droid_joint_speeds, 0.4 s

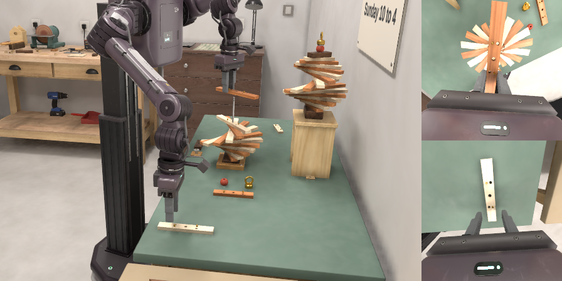R joints 85 66 -123 60 -56 16 -106, 444 -584 52, 0 0 -100, 27 -96 0, 44. L joints 116 1 -106 98 -71 23 -12, 398 -68 275, 0 0 -100, -33 -95 0, 23. Torso joints 826. Base. Camera 924 -1475 627, -36 87 -34, 92 39 2

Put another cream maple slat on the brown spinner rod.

[0.00, 0.00, 0.00, 0.01, 0.00, 0.00, 0.00, 0.60, 0.00, -0.07, 0.01, -0.03, 0.00, 0.00, -0.01, 1.00, 0.000, 0.000, 0.000, 0.000]
